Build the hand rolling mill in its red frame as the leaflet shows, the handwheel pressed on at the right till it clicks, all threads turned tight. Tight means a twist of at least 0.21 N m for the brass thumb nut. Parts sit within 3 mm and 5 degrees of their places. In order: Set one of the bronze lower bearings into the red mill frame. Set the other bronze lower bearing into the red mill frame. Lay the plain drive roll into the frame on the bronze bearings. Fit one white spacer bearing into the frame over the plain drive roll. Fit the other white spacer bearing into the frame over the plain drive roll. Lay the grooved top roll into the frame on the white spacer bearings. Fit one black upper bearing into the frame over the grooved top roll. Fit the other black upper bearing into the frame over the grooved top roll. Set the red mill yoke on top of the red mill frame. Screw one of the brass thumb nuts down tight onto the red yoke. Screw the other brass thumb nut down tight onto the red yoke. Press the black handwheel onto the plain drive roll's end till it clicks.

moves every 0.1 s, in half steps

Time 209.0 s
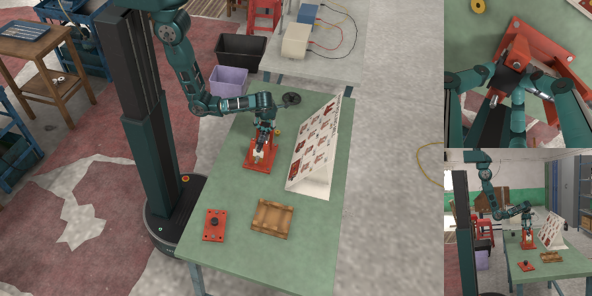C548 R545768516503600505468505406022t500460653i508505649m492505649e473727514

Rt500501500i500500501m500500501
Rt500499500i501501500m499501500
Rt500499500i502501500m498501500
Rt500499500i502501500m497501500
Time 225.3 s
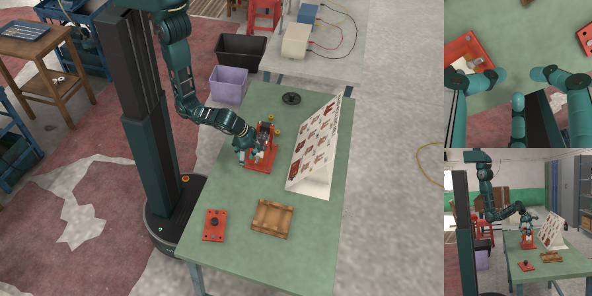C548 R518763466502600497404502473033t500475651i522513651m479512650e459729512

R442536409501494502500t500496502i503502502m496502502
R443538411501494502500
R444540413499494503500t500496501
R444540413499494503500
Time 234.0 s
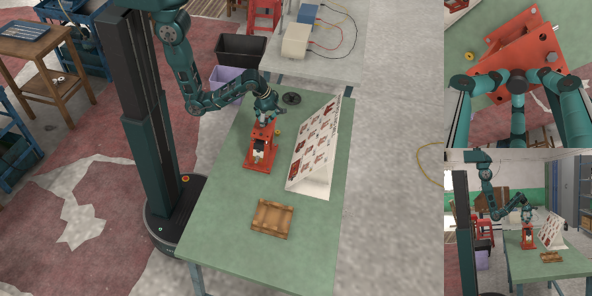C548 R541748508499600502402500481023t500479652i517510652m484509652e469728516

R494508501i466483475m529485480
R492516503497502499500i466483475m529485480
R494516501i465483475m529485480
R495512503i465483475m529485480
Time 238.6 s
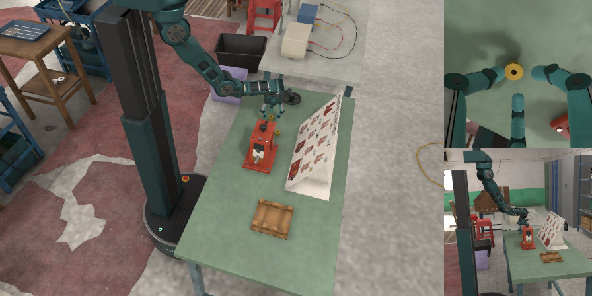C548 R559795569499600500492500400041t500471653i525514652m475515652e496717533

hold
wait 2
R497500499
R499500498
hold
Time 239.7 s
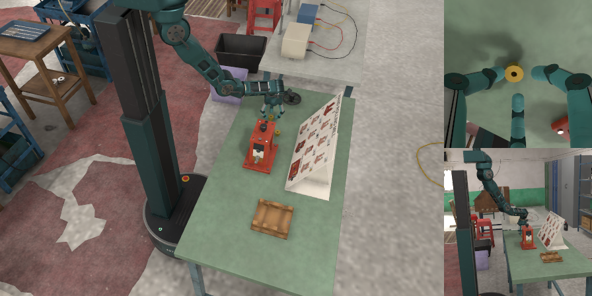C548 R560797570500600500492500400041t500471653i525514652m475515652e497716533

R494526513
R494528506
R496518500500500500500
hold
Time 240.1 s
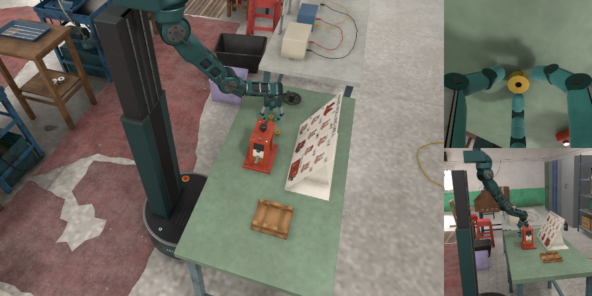C548 R560802571500600500493500400041t500471653i525514652m475515652e500714535

hold
Rt500503500i499499500m502499500
Rt500505500i496498500m504498500
Rt500505500
Rt500505500i496498500m504498500
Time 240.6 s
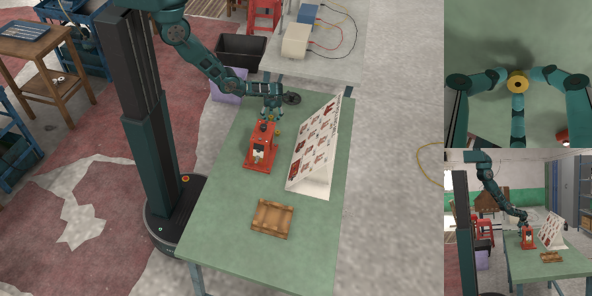C548 R560801571500600500493500400034t500476653i522513652m478513652e500714535

Rt500505500i496498500m504498500
Rt500505500m504498500
Rt500505500i496498500m504498500
Rt500500499i501500500m504497500
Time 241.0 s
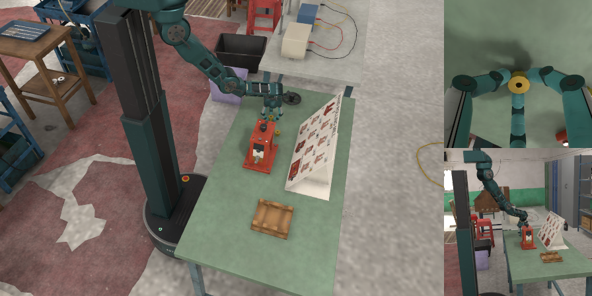C548 R560801571500600500493500400026t500480653i519511653m481511653e500714535

Rt500505498i495497498m505497498
Rt500510495i489494494m511494494
Ri488493494m511494494
hold
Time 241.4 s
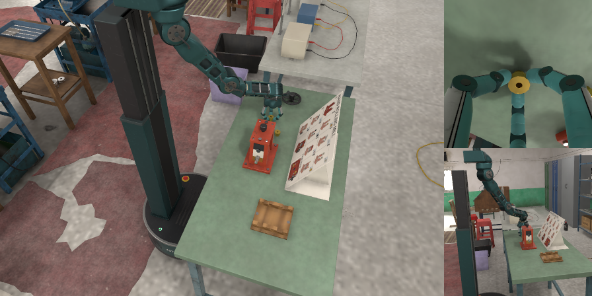C548 R560802571500600500493500400024t500481652i518511652m482510652e500714535

hold
hold
R496484500500498496500
R496474500501494490500
R493476500500488481500
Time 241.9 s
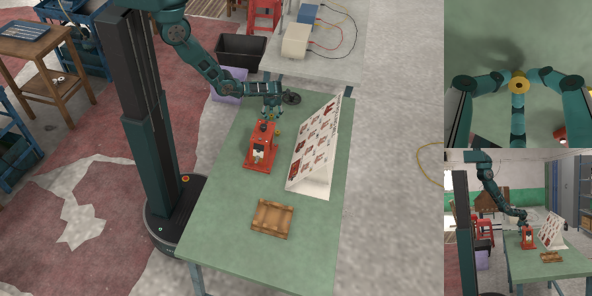C548 R560799571504600500495501400024t500481652i518511652m482510652e497716534

R493482500498482473500t500510496i488493495m511494494
R491480501495472465500t500511495i487492494m513493493
R493476500492466460500t500512495i485491493m515492492
R493474497488460458500t500513494i485491492
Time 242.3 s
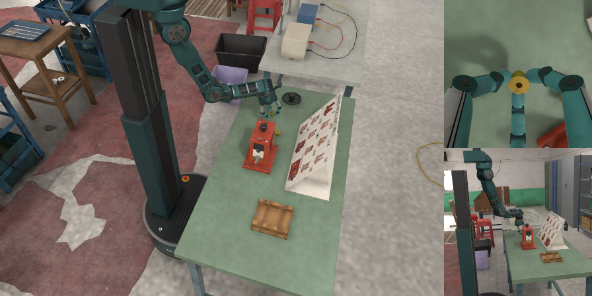C548 R560794571527596500513496401023t500481652i518510652m483510652e484723531

R496472498484456456500i485491492
R497470495483454457500i485491492
R497468495479454459500
R497468492478454460500
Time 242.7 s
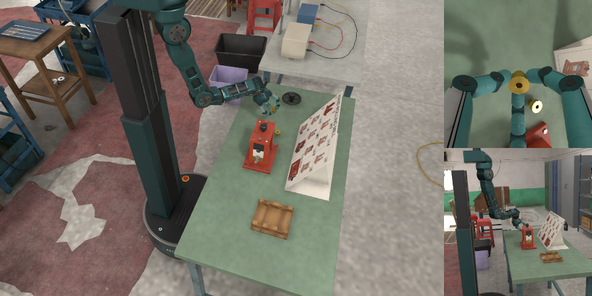C548 R560787570556583503541476412023t500481652i518510652m483510652e473727528

R499468491475454459500
R502468487473454460500
R503468486471454464500
R506466482469454465500
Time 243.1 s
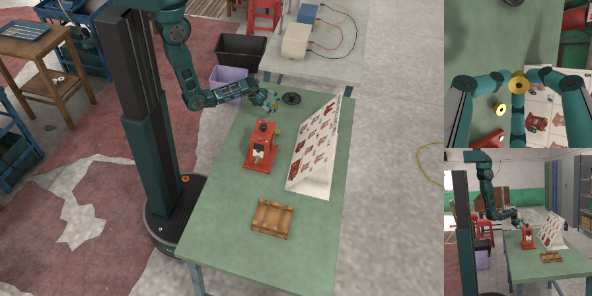C548 R562779567576563513557443441023t500481652i518510652m483510652e465728524

R507466481469456465500
R508468479466456467500
R509468476464456468500
R510468475462456469500
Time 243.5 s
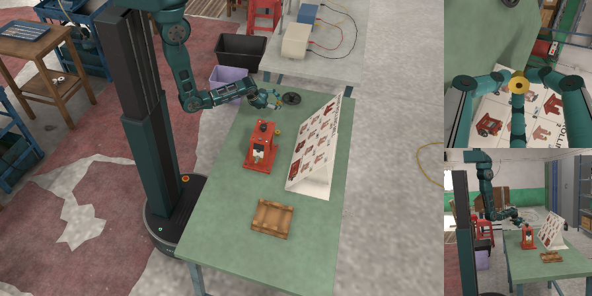C548 R564771562584548526554419478023t500481652i518510652m483510652e461729522

R511470472459456471500
R514470470458456474500
R516470469458458477500
R518470468454458479500
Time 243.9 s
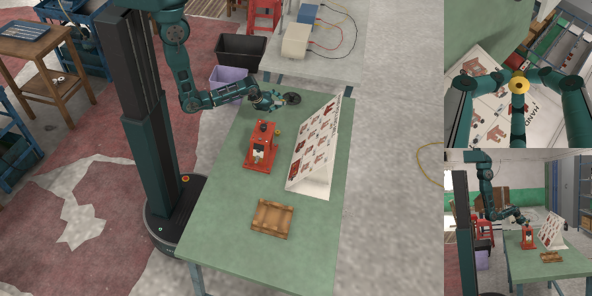C548 R568764556581543539538410521023t500481652i518510652m483510652e461729521

R518474468453458482500
R517474466453458485500
R518474465451458486500
R518476465452458490500
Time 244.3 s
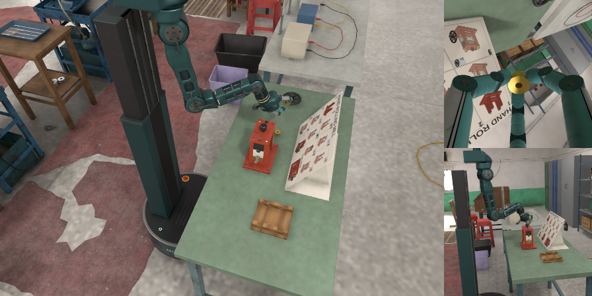C548 R572759548572550547515421560023t500481652i518510652m483510652e466728522

R518478465449460494500
R520478464449460497500
R521478466448460499500
R520478464448460504500
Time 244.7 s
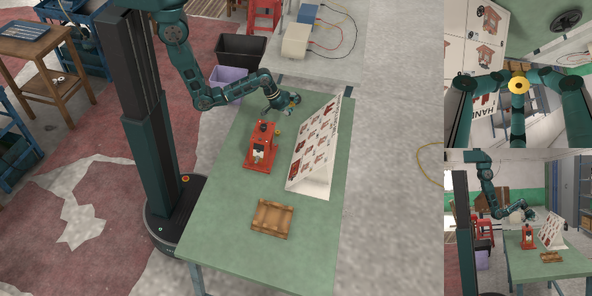C548 R576755541561565546495445584023t500481652i518510652m483510652e475727522

R519480467449460508500
R519480467450460514500
R519480467449460517500i485490492
R519480467452462521500i485490492
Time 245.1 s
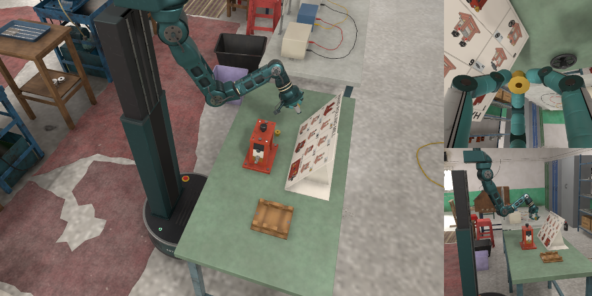C548 R581751532538587531468481593023t500481652i518510652m483510652e488722524

R519480470455464526500i485490492
R518480475459466528500i485490492
R515484479464470529500i485490492
R511486484470476528500i485490492
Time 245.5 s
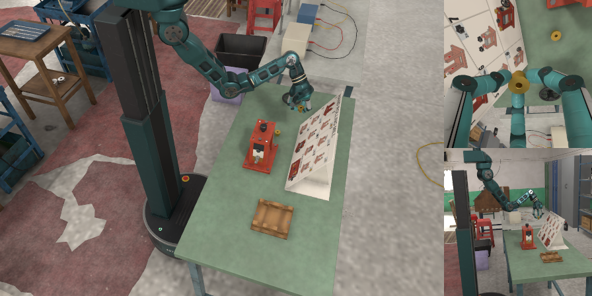C548 R584748527516598513451497587023t500481652i518510652m483510652e502714527

R506486487477482524500i485490492
R502490492484486517500i485490492
R500494496488490512500i485490492
R499496498i485490492
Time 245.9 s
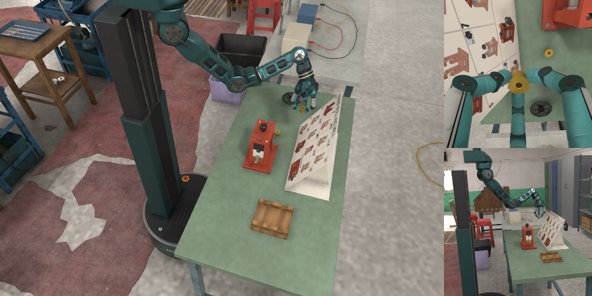C548 R585746524501600501441500581023t500481652i518510652m483510652e509708529

Ri485490492
R496500500500500500500i485490492
Ri485490492
Ri485490492 B500500499
Ri485490492 B500500489
Ri485490492 B500500471
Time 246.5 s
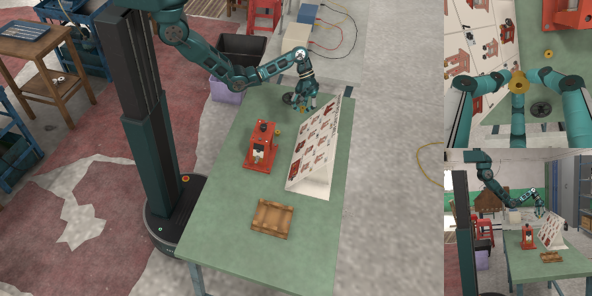C548 R585746524500600500441500581023t500481652i518510652m483510652e510707528

R496500498i485490492 B500500455
R497500495i485489492 B500500448
Ri485489492 B500500452
Ri485489492m515492492 B500500466
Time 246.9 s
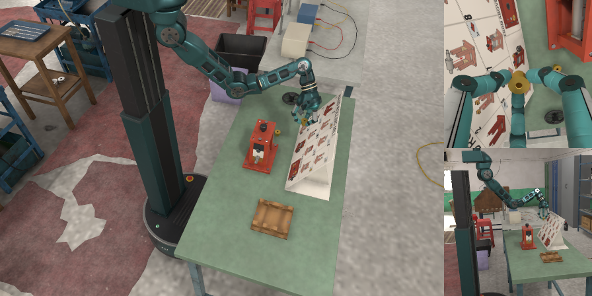C548 R583746502500600500454500589023t500481652i518510652m483510652e510707518

Ri486489492 B499500486
R496500509i486489492 B491500499
Ri486489492 B478500502
Ri486489492 B464500501
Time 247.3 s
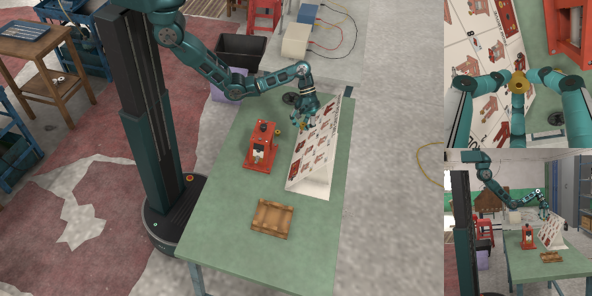C548 R580747500500600500456500590023t500481652i518510652m483510652e506708518

R486492504i486489492 B452500501
Ri486489492 B444500501
Ri486489492 B440500501
Ri486489492 B440500501
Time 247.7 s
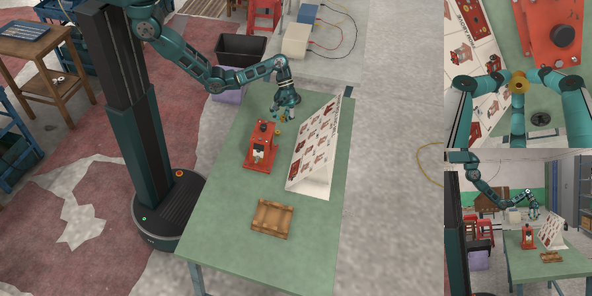C548 R559745512501600500456500590023t500481652i518510652m483510652e486707529

Ri486489492 B443500499
Ri486489492 B452500500
Ri486489492 B463500502
Ri486489492 B477500501
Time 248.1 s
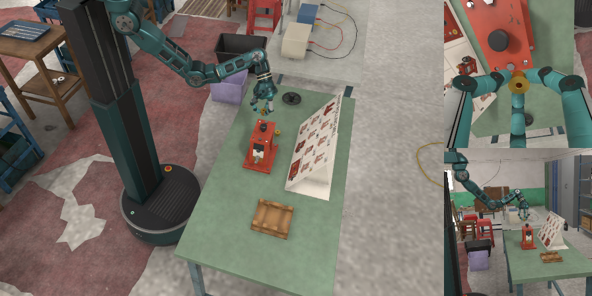C548 R540745522501600500456501590023t500481652i518510652m483510652e468708539

Ri486489492
Ri486489492
R507506496501500502500i486489492
Ri486489492
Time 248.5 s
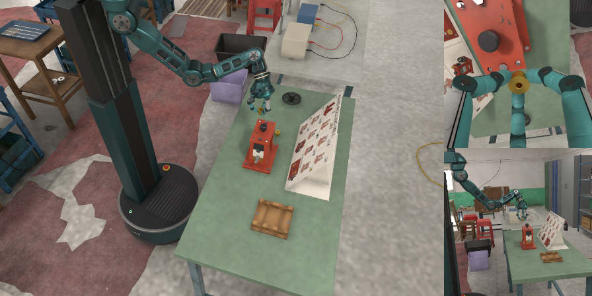C548 R540746522500600500456500590023t500481652i518510652m483510652e466707540

Ri486489492
Ri486489492
Ri486489492
Ri486489492
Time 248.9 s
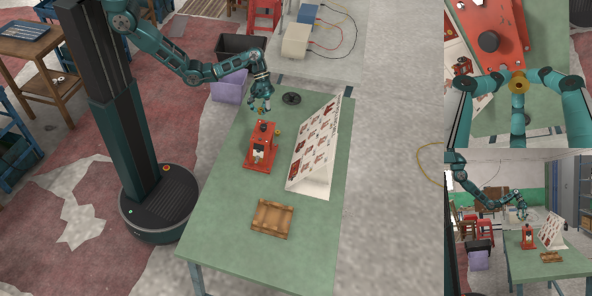C548 R539745523500600500456500590023t500481652i518510652m483510652e466707540

Ri486489492
Ri486489492
R496504500i486489492
R494514501i486489492
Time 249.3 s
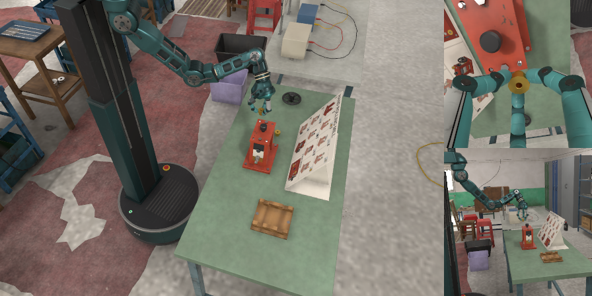C548 R540746522500600500456500590023t500481652i518510652m483510652e466707540

R494526501i486489492
R497530502i486489492
R498526501i486489492
R497514502i486489492
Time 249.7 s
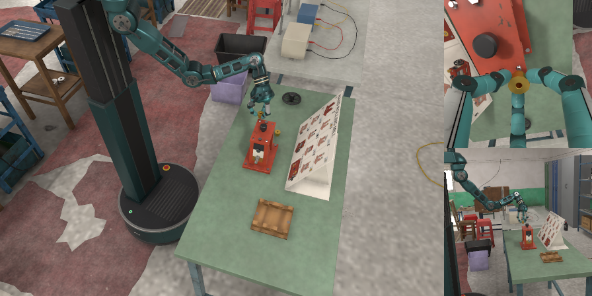C548 R539752522500600500456500590023t500481652i518510652m483510652e465708540

Ri486488492
Ri486488492
Rt501512495i486488492
Ri486488492
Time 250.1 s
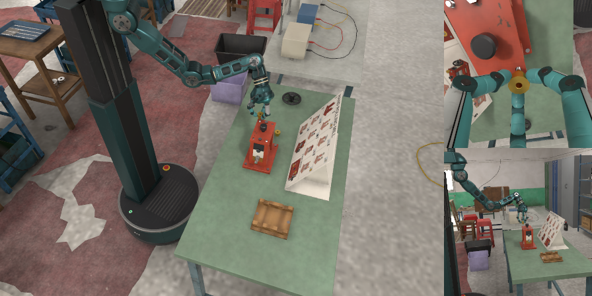C548 R539752523500600500456500590023t500481652i518510652m483510652e465709540

Rt501513494i485488491m516491491
R498508501t501516492i481486488m519489489
R498516501498502501500i481486488m520489489
R497520502i481486488
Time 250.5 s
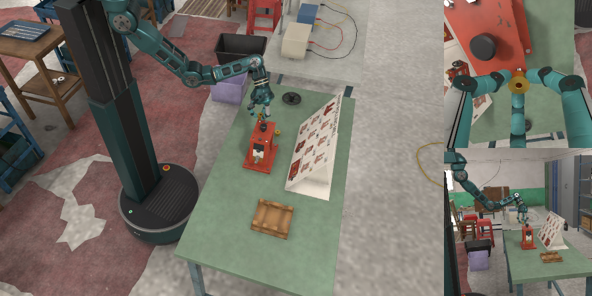C548 R539754522500600500456500590022t500482652i518510651m483510652e465709540

R497518502t501516492i481486488
R497512499500514500500t501516492i481486488
R497504499500536500500t501516492i481485488
R496504500500566500500i481485488
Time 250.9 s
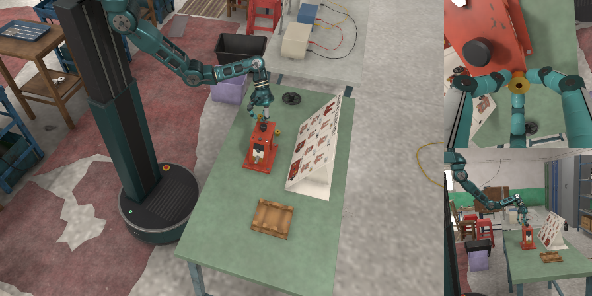C548 R539756523500600500468500595022t500482652i518510651m483510652e467707540

R496504500500590500500t501516492i481485488
R496502500500598500500t501516492i481485488
R493502500499594503500t501516492i481485488
R493500500499580503500t501516492i481485488
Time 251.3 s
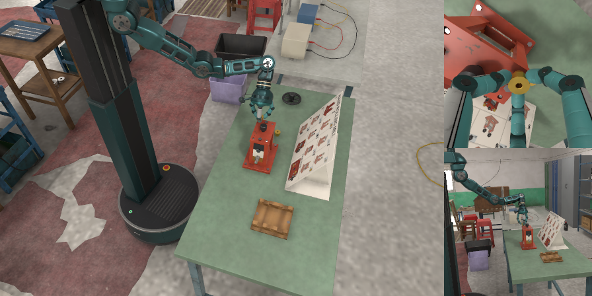C548 R539756523499600500533500594022t500482652i518510651m483510652e477695540

R491500501498558501500t501516492i481485488
R491500501500540500500t501516492i481485488
R490498499501526502500t501516492i481485488
R490492499t501516492i481485488
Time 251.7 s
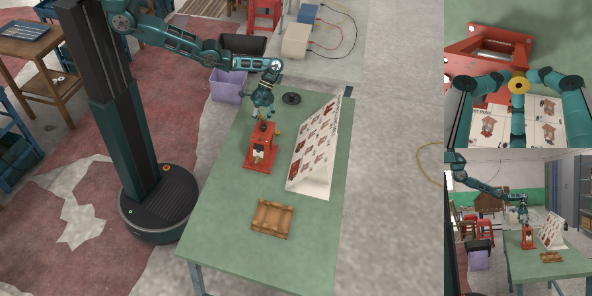C548 R539756523498600500562502578022t500482652i518510651m483510651e486681539

R490490499t501516492i481485488
R490492499501500497500t501516492i481485488
Rt501516492i481485488
Rt501517492i481485488
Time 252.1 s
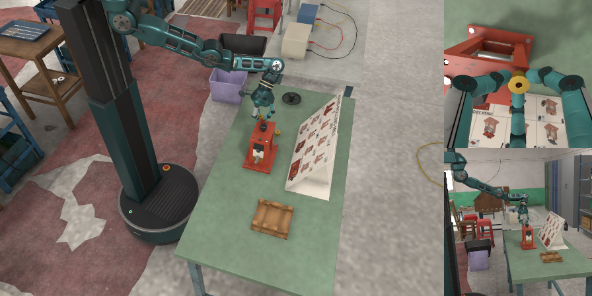C548 R539756523498600500563501577022t500481652i518510652m483510652e485683539

Rt501516492i481485488
Rt500509496i489491494m511494494
R489496502501500497500t500501500i499499500m501499500
R492496503501490497500t500499500i501500500m499500500
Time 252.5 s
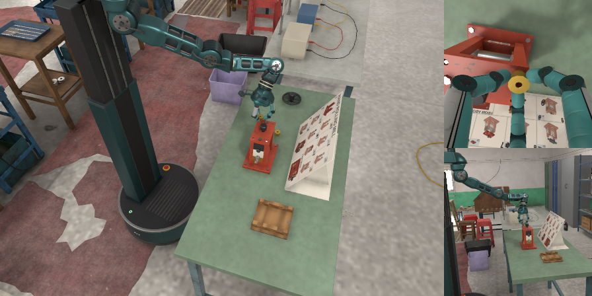C548 R539756523499600500563501578025t500480653i519511652m483510652e484684539

R492496503501468497500t500499500i501501500m499501500
R492498503501444497500t500499499i501501499m498501499
R492500503501420497500t500499499i501501499m498501500
R495498503500404500500t500497500i502501500m497502500
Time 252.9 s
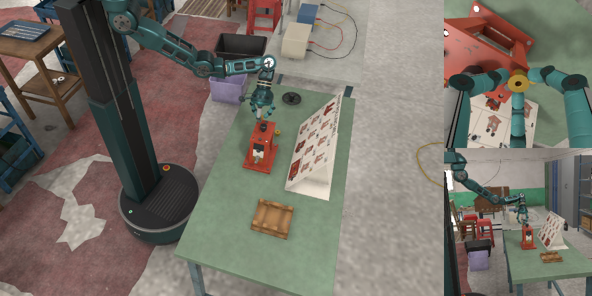C548 R539756523500600501530499595028t500478652i520512652m481511652e476697540

R494498501500396500500t500498500m498501500
R493500500499394498500i499500500
R494502499499394498500t500499500i499500500
R496502500500396500500t500499500i500500501m499501500
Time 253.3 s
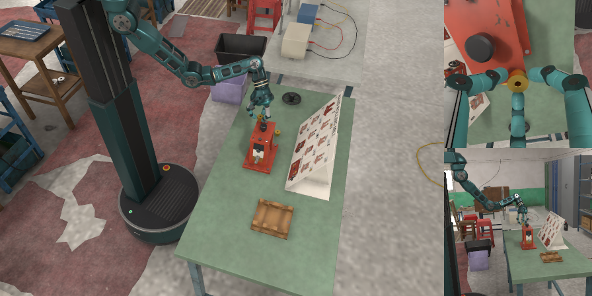C548 R539755523499600500446499584032t500476652i521512652m479512652e464709540

R496502500500394500500t500498500
R496502500501404497500t500504500i497499500m502499501
R497502499501428497500i495497500
R497502499500464500500m503498501
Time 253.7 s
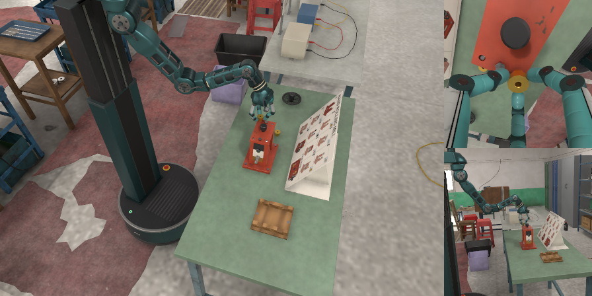C548 R539756523500600500408500538027t500479652i519511653m480512653e457714536

R496504500500508500500t500504500i496498500m504498500
R496502500500548500500t500504499i495497498m505497498
R497502502500580500500t500508496i490494494m511494494
R497502502500598500500t500512494i486492491m515491491
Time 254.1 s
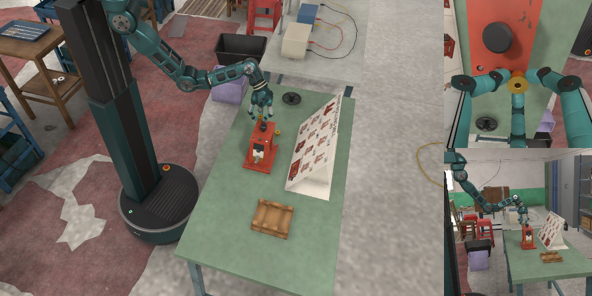C548 R539756523500600501430499571024t500480652i517510652m482510652e459713538

R497500502500606500500t500513494i484491491m516490491
R497500502498608501500t500514493i483490490m518490490
R497498502498606501500t500516492i481489489m519489489
R497498502498604501500
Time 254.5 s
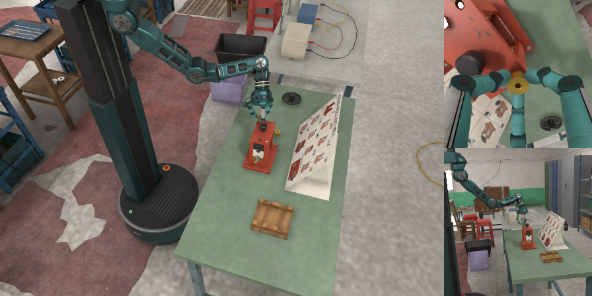C548 R539756523500600501501499600022t500481652i517510651m482510652e469704541

R497498502499602503500
R494496501501594502500t500511495i486492493m514492493
R494496501500572500500t500503498i496497498m504498498
R493496500500544500500t500499500i501500500m499500500
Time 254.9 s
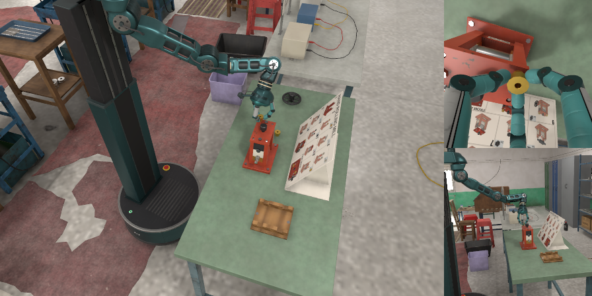C548 R539756523500600500557500582024t500479652i518510652m482510652e481690540

R493496500500500500500t500499500m499501500
R494496501502460499500t500499500i501501500m498501500
R494496501502428499500t500498500i501501499m498501500
R494498501500408500500t500498500
